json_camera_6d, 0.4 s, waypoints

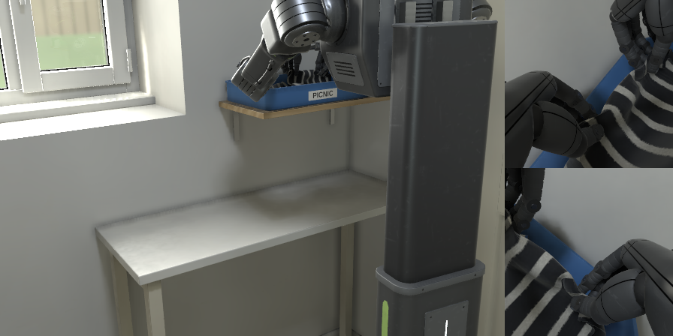R 231 -322 1822, -27 83 49, -56 -55 62, 1, tips 16 34 104, 18 48 106, 3 47 105, -10 45 102, -23 42 92. L 140 -309 1767, 8 79 61, 4 61 -79, 0, tips 16 -38 102, 18 -50 105, 3 -48 105, -11 -44 102, -23 -46 92. Base. Camera 1420, -3 -96 -29
{"right": {"position": [0.231, -0.322, 1.822], "rotation": [-0.783, 0.108, -0.613, -0.562, -0.547, 0.621], "gripper": 0.001, "thumb": [0.016, 0.034, 0.104], "index": [0.018, 0.048, 0.106], "middle": [0.003, 0.047, 0.105], "ring": [-0.010, 0.045, 0.102], "little": [-0.023, 0.042, 0.092]}, "left": {"position": [0.140, -0.309, 1.767], "rotation": [0.996, -0.092, -0.016, 0.044, 0.612, -0.789], "gripper": 0.000, "thumb": [0.016, -0.038, 0.102], "index": [0.018, -0.050, 0.105], "middle": [0.003, -0.048, 0.105], "ring": [-0.011, -0.044, 0.102], "little": [-0.023, -0.046, 0.092]}, "base": [0.000, 0.000, 0.000]}

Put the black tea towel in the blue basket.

{"right": {"position": [0.226, -0.316, 1.832], "rotation": [-0.784, 0.105, -0.611, -0.567, -0.521, 0.638], "gripper": 0.000, "thumb": [0.014, 0.045, 0.100], "index": [0.017, 0.039, 0.103], "middle": [0.003, 0.043, 0.104], "ring": [-0.011, 0.044, 0.101], "little": [-0.023, 0.042, 0.092]}, "left": {"position": [0.135, -0.305, 1.775], "rotation": [0.995, -0.094, -0.010, 0.047, 0.585, -0.809], "gripper": 0.000, "thumb": [0.015, -0.052, 0.095], "index": [0.017, -0.038, 0.100], "middle": [0.003, -0.043, 0.103], "ring": [-0.011, -0.044, 0.102], "little": [-0.023, -0.046, 0.092]}, "base": [0.000, 0.000, 0.000]}
